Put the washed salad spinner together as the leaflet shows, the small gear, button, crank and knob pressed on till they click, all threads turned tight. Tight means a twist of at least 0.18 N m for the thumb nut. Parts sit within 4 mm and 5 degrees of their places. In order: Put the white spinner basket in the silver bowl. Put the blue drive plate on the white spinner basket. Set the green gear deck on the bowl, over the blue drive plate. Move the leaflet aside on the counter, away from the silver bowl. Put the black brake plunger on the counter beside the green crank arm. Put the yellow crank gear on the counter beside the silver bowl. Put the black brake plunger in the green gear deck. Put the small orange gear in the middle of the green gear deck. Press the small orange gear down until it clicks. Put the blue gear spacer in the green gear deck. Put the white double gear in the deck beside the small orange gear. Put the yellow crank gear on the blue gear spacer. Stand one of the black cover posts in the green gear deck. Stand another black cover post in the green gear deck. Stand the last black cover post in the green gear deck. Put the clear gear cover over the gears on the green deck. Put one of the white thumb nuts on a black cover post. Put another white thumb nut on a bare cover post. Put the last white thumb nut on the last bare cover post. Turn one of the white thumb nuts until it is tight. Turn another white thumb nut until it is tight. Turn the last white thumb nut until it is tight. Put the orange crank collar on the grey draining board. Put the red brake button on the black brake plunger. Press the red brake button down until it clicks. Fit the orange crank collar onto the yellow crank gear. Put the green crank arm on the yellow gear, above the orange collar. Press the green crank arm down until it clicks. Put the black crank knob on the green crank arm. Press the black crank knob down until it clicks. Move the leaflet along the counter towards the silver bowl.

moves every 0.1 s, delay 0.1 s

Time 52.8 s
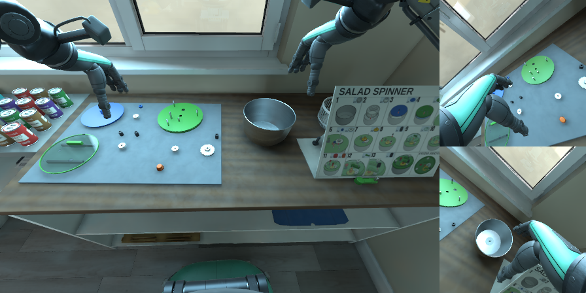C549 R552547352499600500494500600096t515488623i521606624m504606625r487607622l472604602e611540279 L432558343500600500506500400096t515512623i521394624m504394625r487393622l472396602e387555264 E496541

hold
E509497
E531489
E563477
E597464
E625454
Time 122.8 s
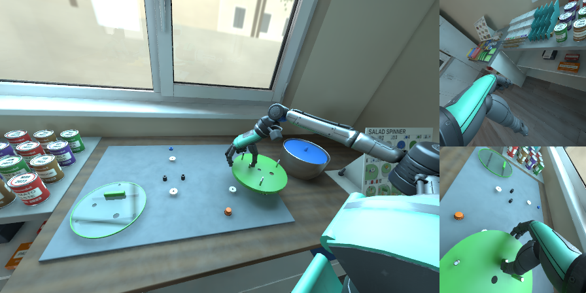C533 R532590368514599496403515521066t516507625i524589626m506588625r490542557l478541551e604535304 L369561221500600500593500463096t515512623i521394624m504394625r487393622l472396602e408567148 E461525

R511496493500527500500
R512496492499527499500
R512496492499528499500
R512496493500528499500
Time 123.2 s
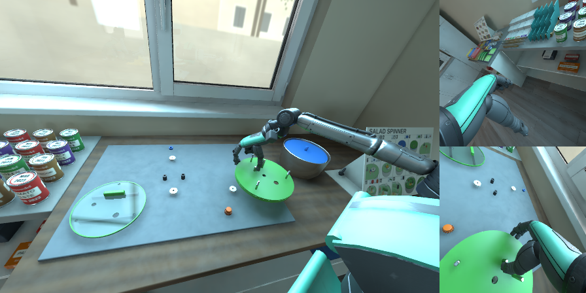C533 R537589365512599491419515557066t515507625i524589626m506588625r490543556l478541551e610534295 L369560221500600500593500463096t515512623i521394624m504394625r487393622l472396602e408567148 E461525

R513496493500527500500e509500483
R513497492499527500500
R514496492499528500500
R515497492499528499500
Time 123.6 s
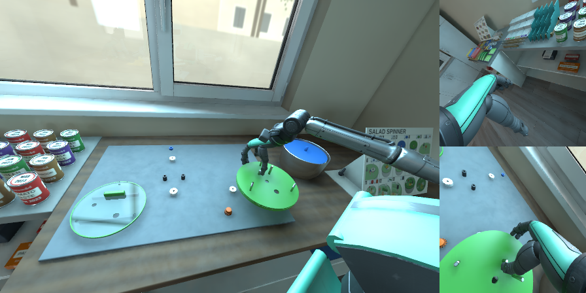C533 R542588362507599487447515583066t515507625i524589626m506588625r490543556l478541551e613534289 L369561221500600500593500463096t515512623i521394624m504394625r487393622l472396602e408567148 E461525

R516495492500527499500
R516495492500527499500
R516495492499528500500e503500492
R517495492499528500500e504502491
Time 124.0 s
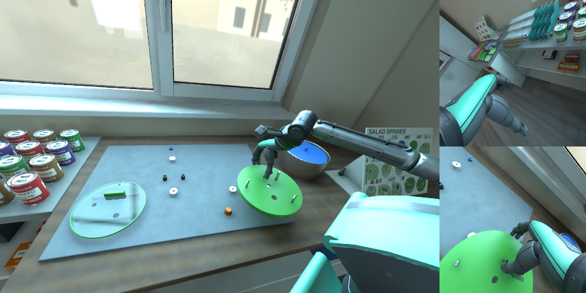C533 R548586359502599485483515597066t515507625i524589626m506588625r490543556l478541551e615532283 L369561221500600500593500463096t515512623i521394624m504394625r487393622l472396602e408567148 E461525

R519495492499527500500
R520495493499527499500
R521494492499527499500
R522494492499527500500
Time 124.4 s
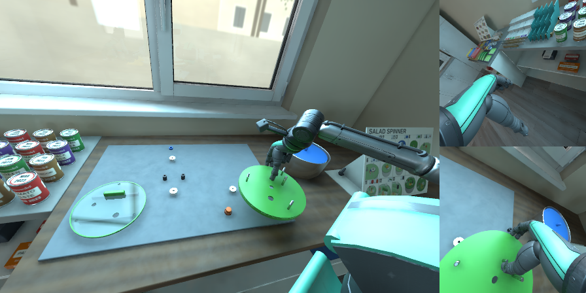C533 R556584355495599485522516596066t515507625i524589626m506588625r490543556l478541551e616532280 L369560221500600500593500463096t515512623i521394624m504394625r487393622l472396602e408567148 E461525

R524493493500527500500
R526493494500527500500e502502494
R530492495499528500500
R533491497499528500500
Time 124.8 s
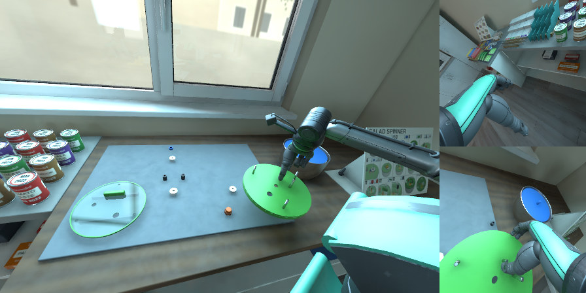C533 R566582353490599489558515580066t515507625i524589626m506588625r490543556l478541551e617532276 L369561221500600500593500463096t515512623i521394624m504394625r487393622l472396602e408567148 E461525

R537490500499527500500
R542488504499527500500
R550486512499526500500
R555484519500524500500t501507500i499497500m500496500e499501504
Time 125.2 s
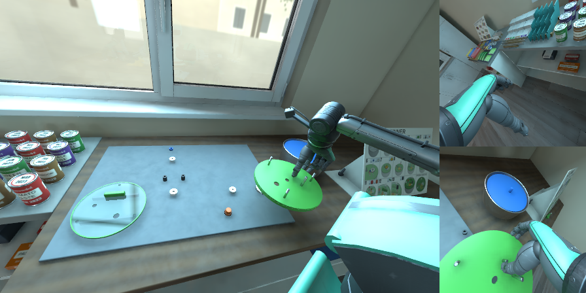C533 R581579353485599493584516552066t515507625i524589626m506588625r490543556l478541551e618531274 L368561221500600500593500463096t515512623i521394624m504394625r487393622l472396602e408567148 E461525

R554484527500518500500e497502512
R548486532500511500500e495501519
R539489533500506499500
R531493531
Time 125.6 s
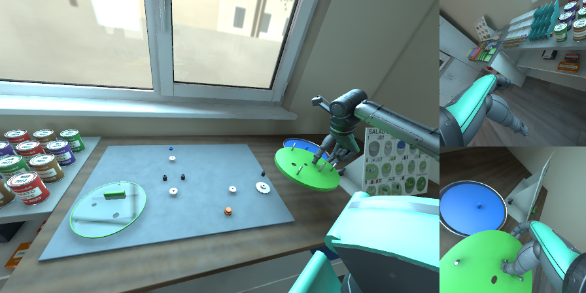C533 R602572363483599497595517527066t515507625i523589625m506588625r490543556l478541551e617531278 L369561221500600500593500463096t515512623i521394624m504394625r487393622l472396602e408567148 E461525

R522498525
R515502518
R507502510
R502500504
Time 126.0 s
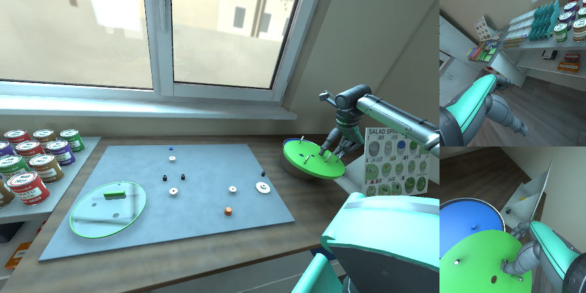C533 R613571374484599497596516525066t516507625i523589625m506588625r490543556l478541551e614531285 L369561221500600500593500463096t515512623i521394624m504394625r487393622l472396602e408567148 E461525

hold
hold
R500499500500500501500
hold
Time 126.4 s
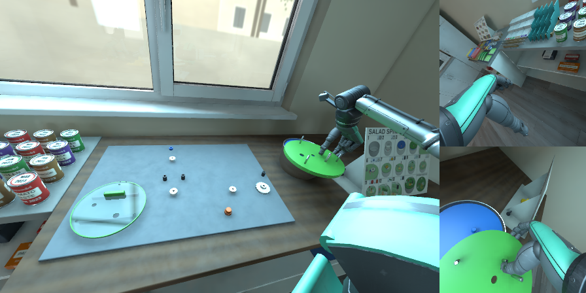C533 R613572375485599497596516525066t516507625i523589625m506588625r490543556l478541551e614531286 L369561221500600500593500463096t515512623i521394624m504394625r487393622l472396602e408567148 E461525

R501500504
R504500512
R508500521
R511500529
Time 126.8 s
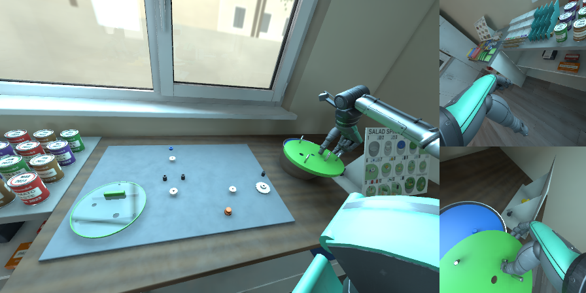C533 R614572377484599497595516525066t516507625i523589625m506588625r490543556l478541551e613531288 L369561221500600500593500463096t515512623i521394624m504394625r487393622l472396602e408567148 E461525

R513501533499500500500t499507499
R514501536
R514501536499500500500
R514500535
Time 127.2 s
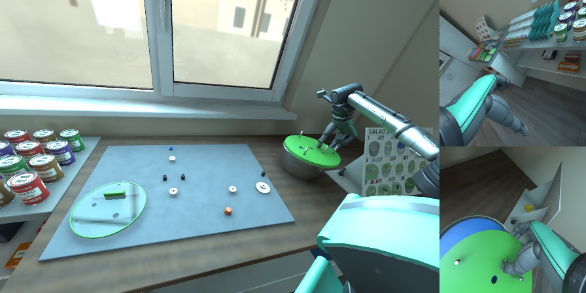C533 R619572390483599496595517525066t515507624i523589625m506588625r490543556l478541551e606532300 L369561221500600500593500463096t515512623i521394624m504394625r487393622l472396602e408567148 E461525

R512503529
R508508521500500499500
R505509512
R502507505
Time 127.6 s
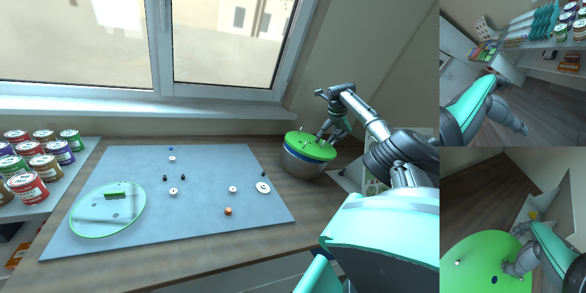C533 R624575402483598494595518525066t515507624i523589625m506588625r490543556l478541551e594535314 L369561221500600500593500463096t515512623i521394624m504394625r487393622l472396602e408567148 E461525

R501503501
hold
R500499499
hold
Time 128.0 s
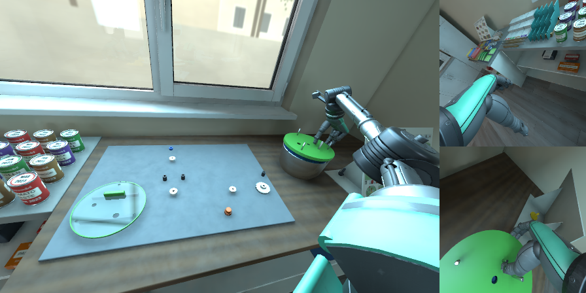C533 R624577403484599494595517525066t515507624i523589625m506588625r490543556l478541551e592535316 L369561221500600500593500463096t515512623i521394624m504394625r487393622l472396602e408567148 E461525

hold
R500501501
R500502501
R499502500
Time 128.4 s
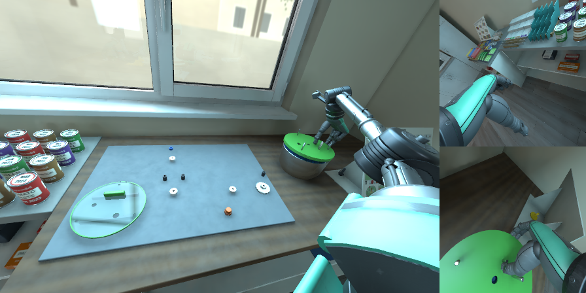C533 R624577404484599495595517525066t515507624i523589625m506588625r490543556l478541551e592535316 L369561221500600500593500463096t515512623i521394624m504394625r487393622l472396602e408567148 E461525

R500502499
R500502499
R500501499
R500501499
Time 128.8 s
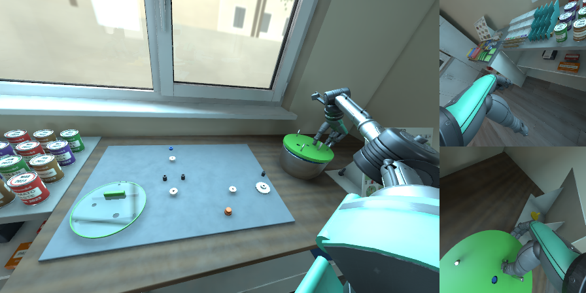C533 R624579404484599494595517525066t515507624i523589625m506588625r490543556l478541551e593536316 L369561221500600500593500463096t515512623i521394624m504394625r487393622l472396602e408567148 E461525

R500501499
hold
hold
hold
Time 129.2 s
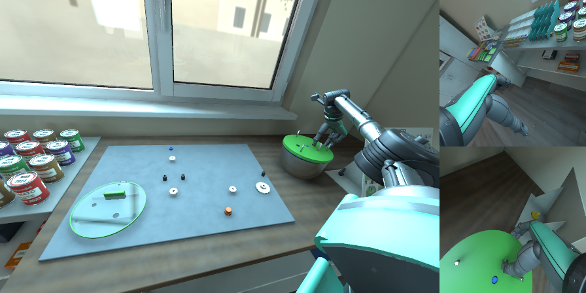C533 R624579403484599495595517525066t515507624i523589625m506588625r490543556l478541551e593536315 L369561221500600500593500463096t515512623i521394624m504394625r487393622l472396602e408567148 E461525

R500501499
R500503500
R500505500500500500500
R499505500500500499500
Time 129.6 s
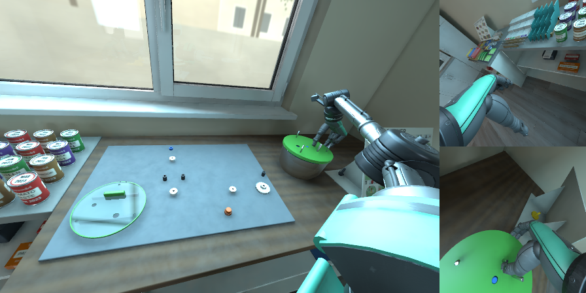C533 R624580403484599495595517525066t515507624i523589625m506588625r490543556l478541551e593536315 L369561221500600500593500463096t515512623i521394624m504394625r487393622l472396602e408567148 E461525

R499504499
R500503499
hold
hold
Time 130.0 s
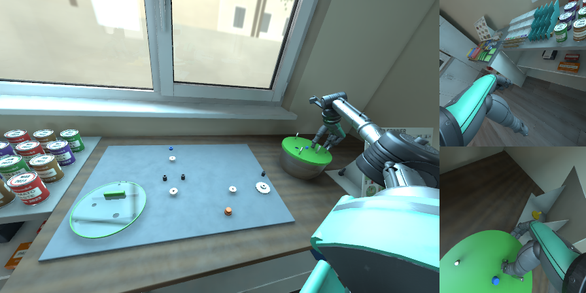C533 R624582403485599495596515525066t515507624i523589625m506588625r490543556l478541551e594536315 L369561221500600500593500463096t515512623i521394624m504394625r487393622l472396602e408567148 E461525

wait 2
Rt500505500i500498500m500497500
Rt500502500i500499500m500499500
Rt500499500i500501500m500501500
R500500500500500500500t500499500i500501500m500501500
Rt500498500i500502500m500502500
Rt500497500i500503500m500503500
Rt500493500i500506500m500506500r500499501l500499501
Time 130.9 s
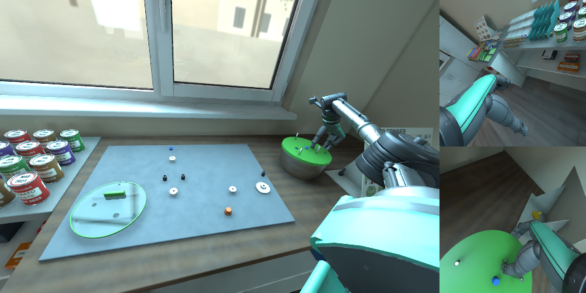C533 R624583404485599495596515525069t515505624i523590625m506590625r490543556l478541551e594536315 L369561221500600500593500463096t515512623i521394624m504394625r487393622l472396602e408567148 E461525

Rr500500503l501498503
Ri500502500m500503500r500499504l501498506
Rr500499507l501499504
R500498500
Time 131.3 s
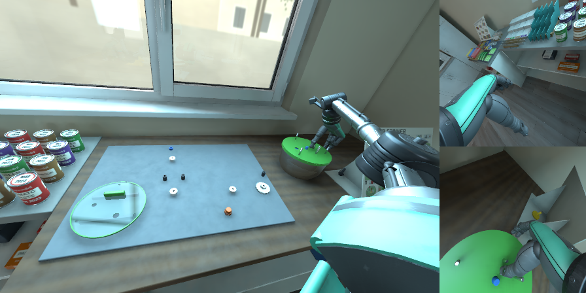C533 R624583403485599495596516525081t515499624i523596625m506595625r490542559l478540554e594536315 L369561221500600500593500463096t515512623i521394624m504394625r487393622l472396602e408567148 E461525

R500495500r500499504l500500502
R500491500r500499503
R500485499r500500502
R500480499r500500501l501500502
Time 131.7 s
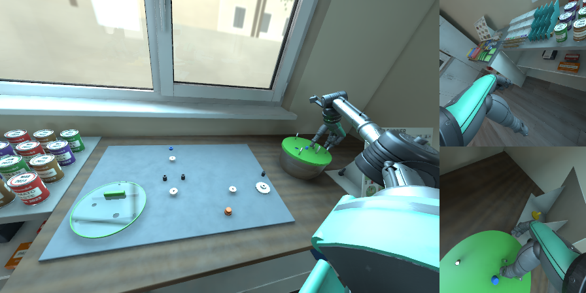C533 R624581404485599495596515525082t515499624i523595625m506595625r490541565l478539557e593536315 L369561221500600500593500463096t515512623i521394624m504394625r487393622l472396602e408567148 E461525

R500478500r500500501
R500480500
R500488500l500500501
R500495500
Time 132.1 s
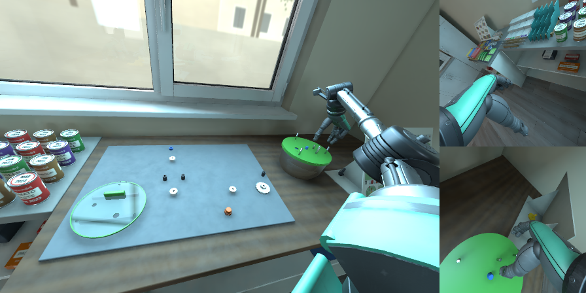C533 R624572404485599495596516525082t515499624i523595625m506595625r490540566l479539559e592535316 L369561221500600500593500463096t515512623i521394624m504394625r487393622l472396602e408567148 E461525

R500499500
hold
hold
B499498500
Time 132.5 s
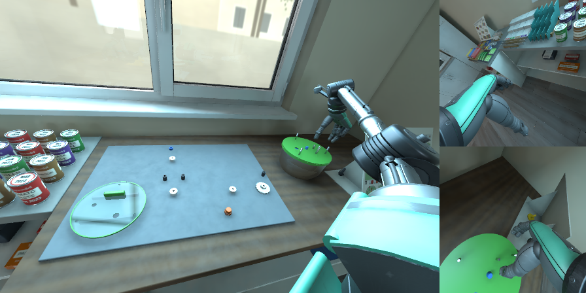C533 R624571403485599495596515525082t515499624i523595625m506595625r490540566l478539560e592534316 L369561221500600500593500463096t515512623i521394624m504394625r487393622l472396602e408567148 E461525

B497494500
B495489500
B493484500
B490479500
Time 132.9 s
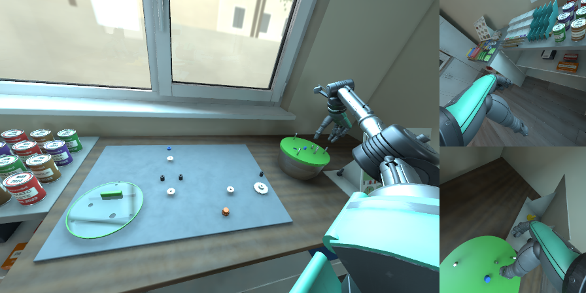C533 R624571404486599495596515525082t515499624i523595625m506595625r490540566l478539560e591534316 L369561221500600500593500463096t515512623i521394624m504394625r487393622l472396602e407567148 E461525

B488475500
B486471500
B485467500
B483463500
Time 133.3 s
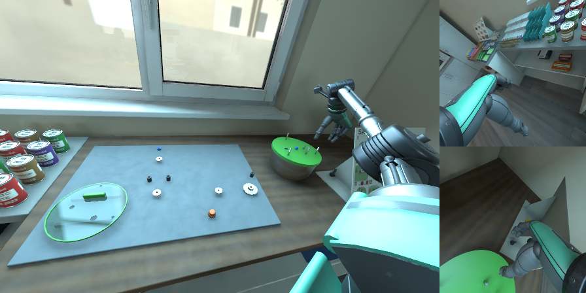C533 R624571403486599495596515525082t515499624i523595625m506595625r490540566l478539560e590534316 L369561221500600500593500463096t515512623i521394624m504394625r487393622l472396602e406567148 E461525

B482459500
B480456500
B479454500
B478453500
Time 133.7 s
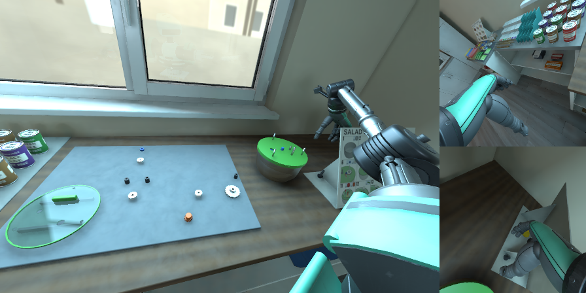C533 R624571403486599495596515525082t515499624i523595625m506595625r490540566l478539560e589534316 L369561221500600500593500463096t515512623i521394624m504394625r487393622l472396602e405567148 E461525

B477451500
B476450500
B476449499
B477449499
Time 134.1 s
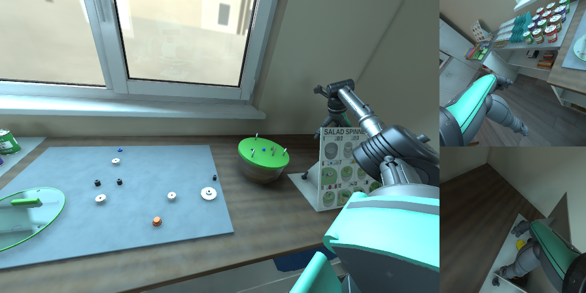C533 R624571403485599495596515525082t515499624i523595625m506595625r490540566l478539560e589534316 L369561221500600500593500463096t515512623i521394624m504394625r487393622l472396602e405567148 E461525

B477449500
B477450500
B477451500
B478453500
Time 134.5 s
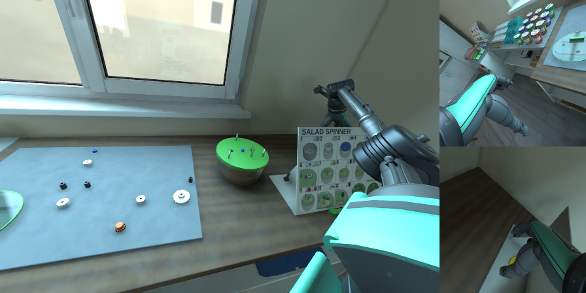C533 R624571403485599495596515525082t515499624i523595625m506595625r490540566l478539560e589534316 L369561221500600500593500463096t515512623i521394624m504394625r487393622l472396602e405567147 E461525

B479455500
B481458499
B482460500
B484464500
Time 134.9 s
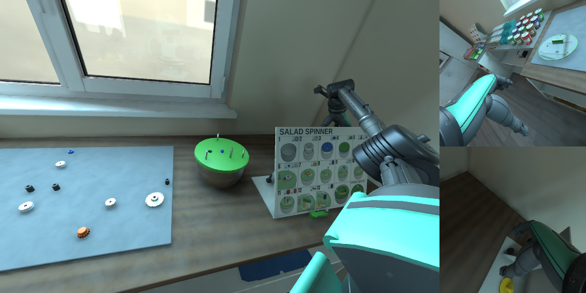C533 R624571403485599495596516525082t515499624i523595625m506595625r490540566l478539560e589534316 L369560221499600500593501463096t515512623i521394624m504394625r487393622l472396602e405567148 E461525

B485468500
B487472500
B489476500
B491481500
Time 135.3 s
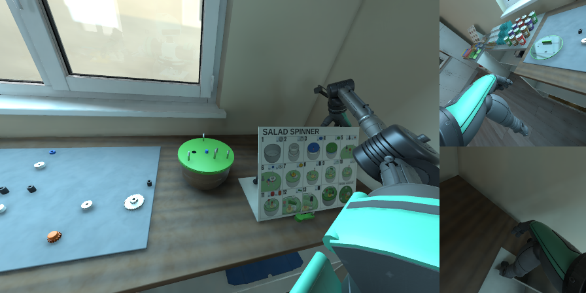C533 R624571403485599495596516525082t515499624i523595625m506595625r490540566l478539560e590534316 L369560221499600500593501463096t515512623i521394624m504394625r487393622l472396602e406567148 E461525

B493485500
B495490500
hold
hold
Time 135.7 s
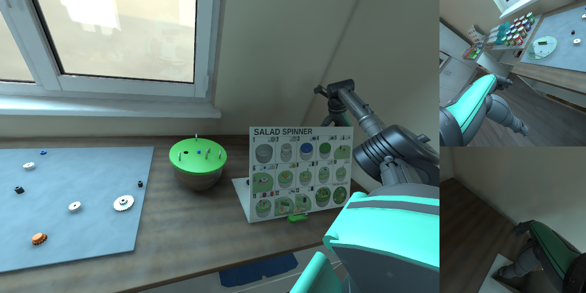C533 R624572403485599495596516525082t515499624i523595625m506595625r490540566l478539560e591534316 L368560221499600500593501463096t515512623i521394624m504394625r487393622l472396602e407567148 E461525

hold
hold
hold
hold
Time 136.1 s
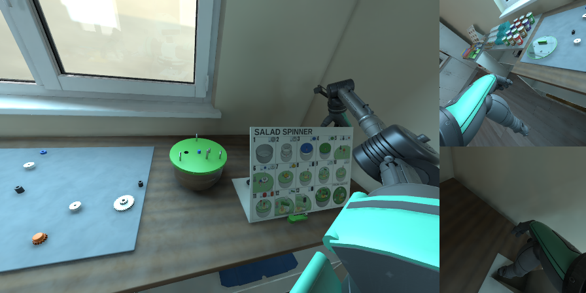C533 R624571403485599495596515525082t515499624i523595625m506595625r490540566l478539560e592534316 L369561221500600500593500463096t515512623i521394624m504394625r487393622l472396602e408567148 E461525

E488502
E462505
E429509
E404512
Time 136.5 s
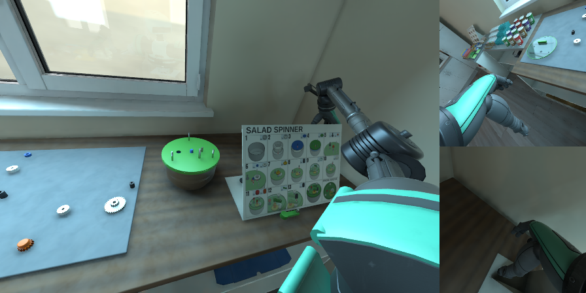C533 R611571412486599494594515532082t515499624i523595625m506595625r490540566l478539560e585534323 L370561211500600500596500470096t515512623i521394624m504394625r487393622l472396602e414567142 E457525

E398512
E415510
E447506
hold
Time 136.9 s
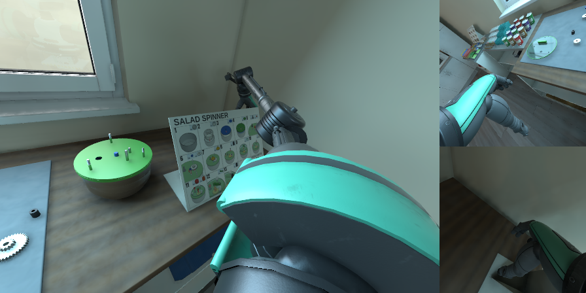C532 R532572441489599489574515565082t515499624i523595625m506595625r490540566l478539560e542535349 L386561163500600500600500509096t515512623i521394624m504394625r487393622l472396602e454567116 E434528

hold
hold
hold
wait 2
R500491500t500506500i500496500m500496500
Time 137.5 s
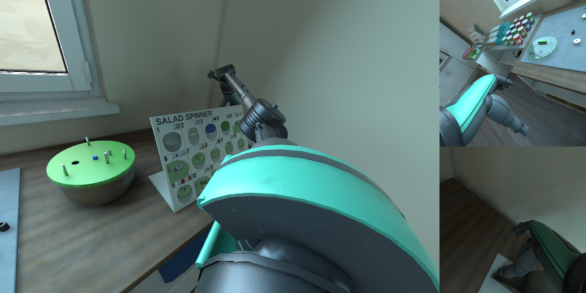C532 R520572443490599488570515569082t515499624i523595625m506595625r490540566l478539560e535535351 L390561157500600500599500515096t515512623i521394624m504394625r487393622l472396602e460567114 E431528

R500481499t500512500i500491500m500491500
R498470497t500514500i500488500m500488500
R496462495500498500500t500513500i500488500m500488500
R493455491499496501500t500505500i500494500m500494500
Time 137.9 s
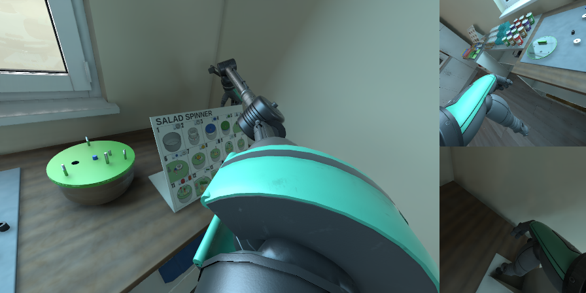C532 R520565443490599488570515569064t515508624i523587625m506587625r490540566l478539560e533533351 L390561157500600500599500515096t515512623i521394624m504394625r487393622l472396602e460567114 E431528

R491452486498493502500t500503500i500495500m500495500
R485454478497488502500i500499500m500499500
R482461473496484503500t501506500i500497500m500497499r500500498l500500498
R481473471495482503500t500499500i501500500m500499500r500500499l501500500
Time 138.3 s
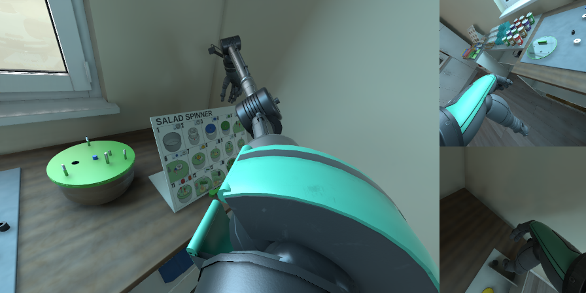C532 R516546437489598485563518576050t515515624i523579625m506580625r490540566l478539560e532529351 L390561157500600500599500515096t515512623i521394624m504394625r487393622l472396602e461567114 E431528

R482483473494481503500t500503500i500497500m500497500l501500500
R483490475494481503500t500499500i500499500m500499500r500500501
R484495477494481503500t500504500i500498500
R485498479494481502500t500499500i501500500
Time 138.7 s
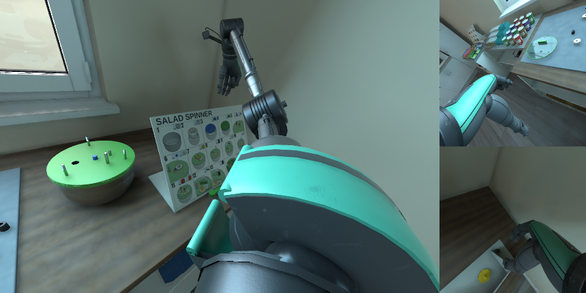C532 R508537426490597476540526588045t515517624i524577626m506577625r490540566l479539559e536529351 L390561157500600500599500515096t515512623i521394624m504394625r487393622l472396602e460567114 E431528

R486499481493481502500i501500500
R487500482493481502500i500501500e503498499
R487500484493481502500i499500500e505495499 Le501499499
R489501485494482501500e504493497
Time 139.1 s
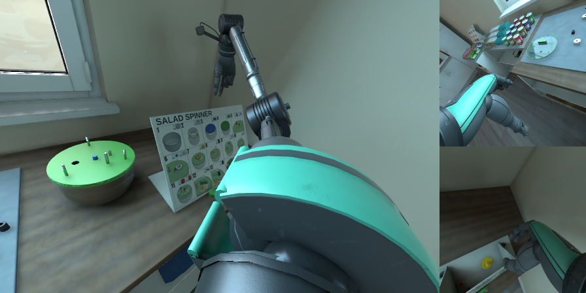C532 R502537417496594466515534593046t515516624i524577626m506577625r490540566l479539559e538530350 L390561157500600500599500515096t515512623i521394624m504394625r487393622l472396602e461567114 E431528

R490501486494482501500e501494498
R489501486494482500500e499494499
R489501487494482500500e498492499
R490501487494482500500e498491499
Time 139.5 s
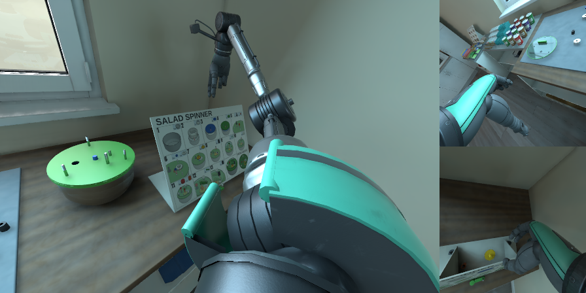C532 R498537411505591458491542590046t515516624i523577626m506577625r490540566l479539559e539527350 L390561157500600500599500515096t515512623i521394624m504394625r487393622l472396602e461567113 E431528

R490500488494481499500e496491499
R490501488494481499500e494492500
R490501489494482498500e494492499
R492501489494482498500e495489499
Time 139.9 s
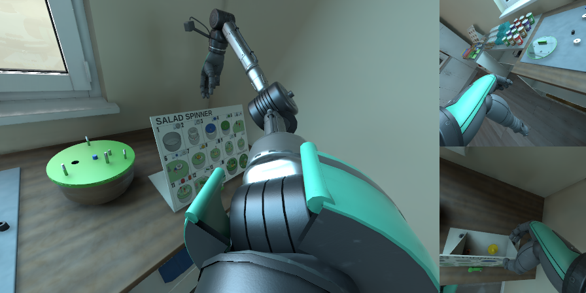C532 R495536405519587454468550581046t515516624i523577626m506577625r490540566l479539559e538524350 L390561157500600500599500515096t515512623i521394624m504394625r487393622l472396602e461567113 E431528

R492501489495482498500e495491499
R492502489495482498500e495491499
R491503490495483497500e492493499
R492504490497487498500e497496500
